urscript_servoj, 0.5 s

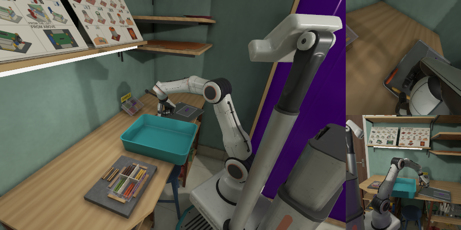R joints -6 27 84 -47 68 67, 730 5 13, 1 20 -98, 43 -89 -17, 3, tips 24 49 155, 25 85 157, 9 61 105, -14 57 94, -30 55 85. Torso joints 316. Base. Camera -177 585 652, 69 -52 -49, -58 -81 4
servoj([-0.1075, 0.4705, 1.4731, -0.8218, 1.1796, 1.1740])
rq_move(250)
set_thumb([0.024, 0.049, 0.155])
set_index([0.025, 0.085, 0.157])
set_middle([0.009, 0.061, 0.105])
set_ring([-0.014, 0.057, 0.094])
set_little([-0.030, 0.055, 0.085])
set_torso([0.316])
set_base([0.000, 0.000, 0.0000])

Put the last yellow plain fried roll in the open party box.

servoj([-0.0943, 0.4877, 1.4755, -0.8188, 1.1516, 1.1900])
set_index([0.025, 0.084, 0.157])
set_middle([0.009, 0.062, 0.106])
set_ring([-0.014, 0.057, 0.093])
set_little([-0.031, 0.056, 0.084])
set_base([0.000, 0.000, 0.0002])
